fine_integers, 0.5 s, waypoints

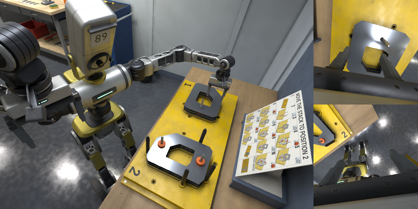R 332 -229 466, 0 0 -100, 0 -100 0, 110. L 369 535 156, 2 -5 -100, -92 -39 0, 71. Base. Camera 675 -241 814, -50 50 -70, 68 73 4
33178,-22943,46556,-31408,25,-23,11000,36893,53529,15557,25929,-17267,728,7083,0,0,0

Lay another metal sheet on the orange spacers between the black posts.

33199,-22931,46495,-31412,26,-13,11000,37161,59305,15059,25805,-17931,31,7083,0,-1,5
